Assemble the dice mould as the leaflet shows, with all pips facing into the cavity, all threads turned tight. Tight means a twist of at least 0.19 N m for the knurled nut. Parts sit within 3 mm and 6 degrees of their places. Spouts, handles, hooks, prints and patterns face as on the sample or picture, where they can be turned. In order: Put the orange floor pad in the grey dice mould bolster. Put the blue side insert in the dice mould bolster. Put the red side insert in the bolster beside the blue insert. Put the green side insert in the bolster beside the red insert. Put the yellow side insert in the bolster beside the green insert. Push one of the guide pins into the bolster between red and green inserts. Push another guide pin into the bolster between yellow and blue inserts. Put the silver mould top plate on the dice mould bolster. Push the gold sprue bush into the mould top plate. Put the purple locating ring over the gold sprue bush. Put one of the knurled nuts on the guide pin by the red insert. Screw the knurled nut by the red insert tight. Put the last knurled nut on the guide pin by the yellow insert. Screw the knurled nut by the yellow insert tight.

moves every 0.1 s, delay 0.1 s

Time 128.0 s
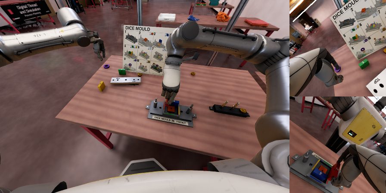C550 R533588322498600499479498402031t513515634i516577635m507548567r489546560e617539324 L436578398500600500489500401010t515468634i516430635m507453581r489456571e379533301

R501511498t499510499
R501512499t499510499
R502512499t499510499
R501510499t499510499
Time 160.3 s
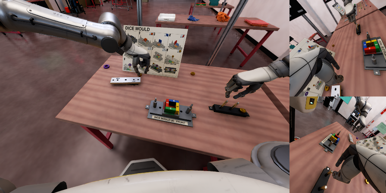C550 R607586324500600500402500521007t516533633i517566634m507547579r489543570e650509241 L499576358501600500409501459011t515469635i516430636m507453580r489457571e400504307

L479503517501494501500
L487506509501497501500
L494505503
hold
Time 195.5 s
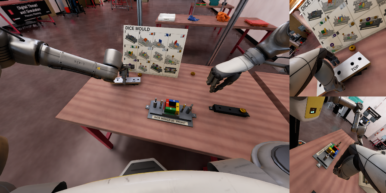C550 R581578326500600500400500504000t517543633i518556635m507547573r489544565e651514255 L471608380500600500503500400067t512491634i525408636m507407635r489457572e398525314

hold
Lt500499500i500501500m500502500
L499500498t501496500i500504500m500505500
Lm500505500
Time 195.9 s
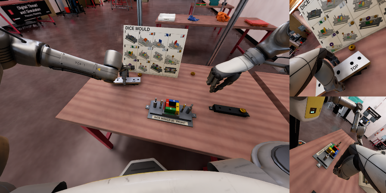C550 R581578326500600500400500504000t517543633i518556635m507547573r489544565e651514255 L471609380500600500503500400064t512489634i525409636m507409635r489457572e398526314

Lt501496500i500505500m500505500
Lt501496500i500505500m500505500
Lt501496500i500505500m500505500
Lt501496500i500505500m500505500
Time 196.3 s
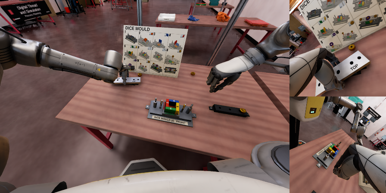C550 R581578326500600500400500504000t517543633i518556635m507547573r489544565e651514255 L471609380500600500504500400054t513485634i525415636m507415636r489457572e398526314

Lt500501500i500505500m500501500
Lt500496499i500502499m500502499
Lt501487498i500505499m500506498r500500497
Lt502478497i499508499m500509498
Ri501498499 Lt502478497i499509499m500510498r500500497
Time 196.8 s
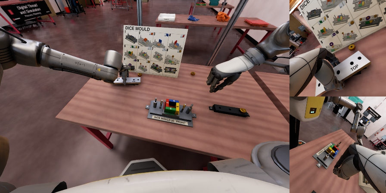C550 R581578326500600500400500504000t517543633i518556635m507547573r489544565e651514255 L471609380500600500504500400050t513484634i526417635m507417635r489456570e398526314

Lt502477496i499511498m500512497r500500497
Rt500502499 Lt501478496i499512498r500500497
Ri500497499 Lt501478496r500500497
Lt501478496m499512497r500500497
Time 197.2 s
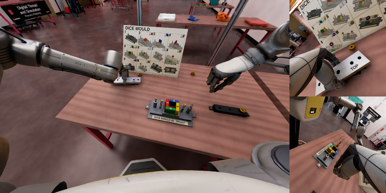C550 R581578326500600500400500504000t517543633i519556635m507547573r489544565e651514255 L471609380500600500504500400049t513482634i526417635m507417635r489456566e398526314

Lt501478496r500499497
Rt499496501i499502501m499500507r500499506 L500498499t501478496r500499497
Rt500498501i500502501 L500493499t501478496
Rm500500505 L500487499t501478496r500499498e501489498
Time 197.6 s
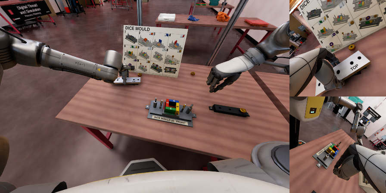C550 R581578326500600500400500504000t517541633i518557636m507547577r489543569e651514255 L471609380500600500503500400049t513483634i526417635m507417635r489455562e398525314

Ri500499500 L502475497t502478496e501482496
Rt500502500 L506466493500502500500t501478496r499499499e503477495
L514462485500503500500t501478496r499499499e505475495
Rt500502500i500499499 L522463478500503500500t501478496e510476497
